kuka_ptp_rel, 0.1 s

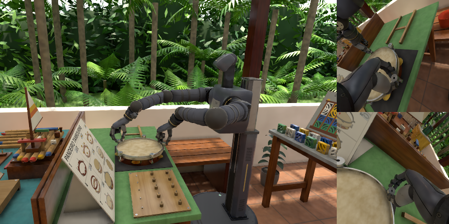R joints 88 1 -92 51 60 -64 56, 716 39 69, 0 0 -100, 100 4 0, 16, tips 15 31 124, 24 61 125, 6 64 125, -10 40 63, -21 39 56. L joints 99 49 -106 129 58 -55 56, 450 98 69, -1 1 -100, -82 58 1, 16, tips 16 -32 124, 24 -64 125, 6 -63 125, -10 -40 60, -21 -40 54. Torso joints 602. Base. Camera 652 1300 581, -17 -95 -26, -99 17 4

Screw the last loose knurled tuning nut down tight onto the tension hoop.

R: PTP_REL {A1 0.02, A2 -2.08, A3 -0.18, A4 -2.35, A5 -1.21, A6 -3.11, A7 5.07}
R: GRIP(1.6)
R: SET_little({little_x -0.2, little_y 0.2, little_z -1.2})
L: PTP_REL {A1 0.47, A2 0.47, A3 -0.72, A4 -2.23, A5 7.73, A6 3.88, A7 -13.46}
L: GRIP(1.3)
L: SET_ring({ring_x 0.1, ring_y -0.4, ring_z -1.3})
